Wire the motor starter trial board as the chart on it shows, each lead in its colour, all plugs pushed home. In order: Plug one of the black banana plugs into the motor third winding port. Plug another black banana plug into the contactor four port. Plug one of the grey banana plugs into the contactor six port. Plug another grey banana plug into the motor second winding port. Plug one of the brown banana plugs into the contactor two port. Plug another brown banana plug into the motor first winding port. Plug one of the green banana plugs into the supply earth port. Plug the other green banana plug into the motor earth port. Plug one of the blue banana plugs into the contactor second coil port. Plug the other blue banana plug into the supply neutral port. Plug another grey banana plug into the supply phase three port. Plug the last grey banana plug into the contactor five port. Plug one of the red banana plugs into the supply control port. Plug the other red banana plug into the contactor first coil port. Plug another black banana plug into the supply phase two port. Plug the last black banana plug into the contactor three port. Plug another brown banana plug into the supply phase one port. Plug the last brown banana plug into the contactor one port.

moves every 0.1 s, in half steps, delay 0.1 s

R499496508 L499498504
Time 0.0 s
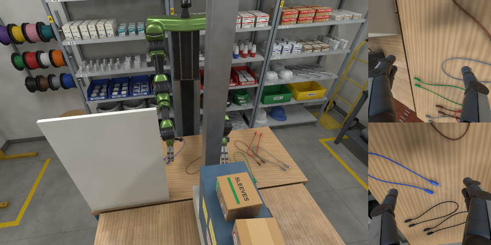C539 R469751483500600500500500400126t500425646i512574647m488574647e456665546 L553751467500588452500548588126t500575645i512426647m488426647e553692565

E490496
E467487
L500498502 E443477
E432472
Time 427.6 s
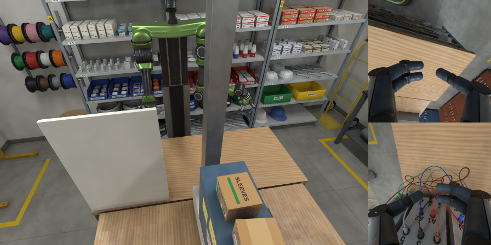C539 R408713465481598495595520523021t500480629i512519631m488519630e430704544 L614741568507597479595500532022t500520630i512481630m488481630e526719616

R407548620498512486500
R407548620496512488500
R407548618494512488500
R409548616494512488500
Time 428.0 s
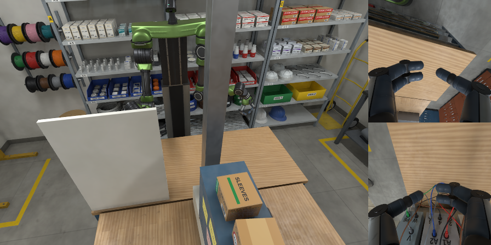C539 R393721485488599493598513516021t500480629i512519631m488519630e422714562 L614741568507597479595500532022t500520630i512481630m488481630e526719616

R422540600494510490500
R438532579494508492500
R463518549
R483508524
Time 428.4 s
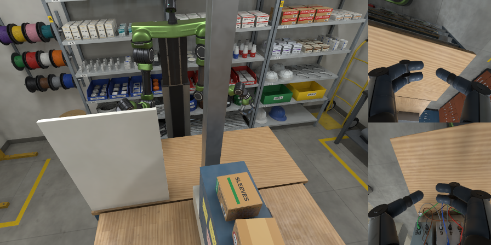C539 R380728501494599490599507510021t500480629i512519631m488519630e419718579 L614740568507597479595500532022t500520630i512481630m488481630e526719616

hold
hold
hold
hold
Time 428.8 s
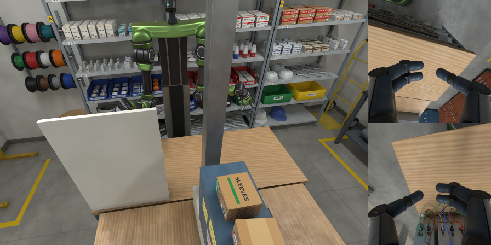C539 R379728502494599490599507510021t500480629i512519631m488519630e420719581 L614741567507597479595500532022t500520630i512481630m488481630e526719616

hold
hold
hold
hold
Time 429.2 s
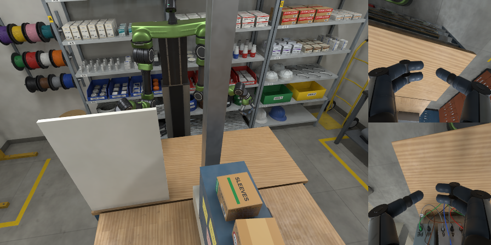C539 R379728503494599490599507510021t500480629i512519631m488519630e420719581 L614741568507597479595500532022t500520630i512481630m488481630e526719616

hold
hold
hold
hold
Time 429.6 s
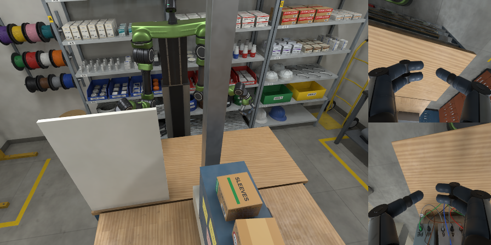C539 R379728503494599490599507510021t500480629i512519631m488519630e420719581 L614741568507597479595500532022t500520630i512481630m488481630e526719616

done
